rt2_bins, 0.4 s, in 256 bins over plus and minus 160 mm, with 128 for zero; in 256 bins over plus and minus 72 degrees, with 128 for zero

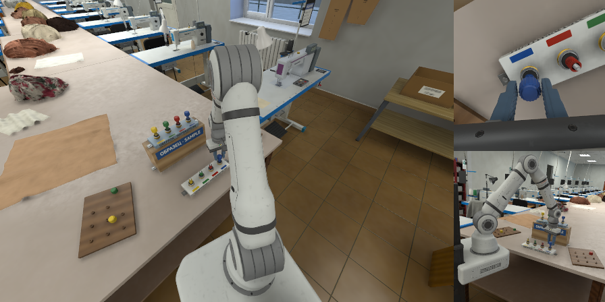R 522 -118 79, 0 0 -100, 4 100 0, 31. Base. Camera -5 113 730, 61 -32 -73, -46 -89 0

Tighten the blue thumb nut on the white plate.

0 128 128 128 128 128 217 184 128 128 128
